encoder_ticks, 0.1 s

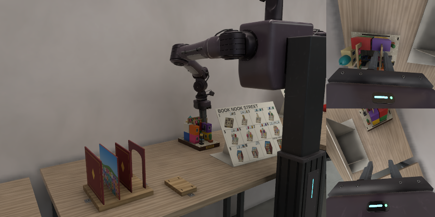R joints 125 78 -116 116 -78 19 61, 432 -298 365, 11 29 -95, 94 -35 0, 42. L joints 85 9 -110 74 -63 4 -116, 505 -9 156, -1 -11 -99, -100 3 1, 14. Torso joints 852. Base. Camera -694 1031 532, 83 -52 -19, -54 -84 -2
3469,2935,732,3371,1155,2266,2741,42,3020,2155,799,2890,1329,2095,729,14,852,0,0,2048

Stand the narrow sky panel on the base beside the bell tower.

3469,2935,732,3372,1155,2266,2741,42,3029,2161,805,2903,1321,2097,734,14,852,0,0,2048
